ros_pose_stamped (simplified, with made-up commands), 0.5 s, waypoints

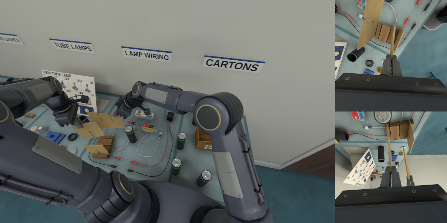R 382 372 289, -13 70 -71, -98 -19 0, 2. L 283 506 285, 1 0 -100, -88 -47 -1, 2. Base. Camera 47 22 800, 62 16 -76, 25 -97 0
right_pose: {position: {x: 0.3825, y: 0.3721, z: 0.2893}, orientation: {x: -0.712, y: 0.589, z: 0.295, w: 0.245}}
right_gripper: {position: 0.0023}
left_pose: {position: {x: 0.2825, y: 0.5060, z: 0.2849}, orientation: {x: -0.857, y: 0.516, z: -0.002, w: 0.002}}
left_gripper: {position: 0.0020}
base: {forward: 0.0000, left: 0.0000, turn_left: 0.000}

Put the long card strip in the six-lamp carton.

right_pose: {position: {x: 0.4216, y: 0.1820, z: 0.2890}, orientation: {x: -0.681, y: 0.625, z: 0.280, w: 0.259}}
right_gripper: {position: 0.0031}
left_pose: {position: {x: 0.2439, y: 0.4772, z: 0.2865}, orientation: {x: -0.968, y: 0.250, z: -0.001, w: 0.002}}
left_gripper: {position: 0.0029}
base: {forward: 0.0001, left: 0.0001, turn_left: 0.000}
